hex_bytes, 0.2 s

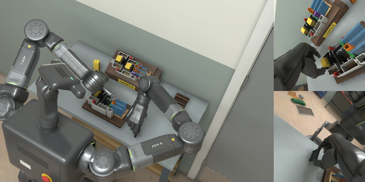R 86 1221 764, 0 100 0, -46 0 -89, 22, tips 15 20 124, 15 70 125, 7 44 71, -10 40 63, -21 39 57. L -107 1174 945, -32 93 17, -50 -1 -87, 22, tips 15 -21 124, 15 -73 126, 6 -43 74, -10 -41 64, -22 -40 58. Base. Camera 1277, 5 78 62, 100 -7 0

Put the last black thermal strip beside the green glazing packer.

8037F56E1800800800ED98008008007FF7F37FA8008017F08007FF7F080080080079878F7D586384D8EDA928008408008007C38007FB7FD80E8007FD812800800800800800800
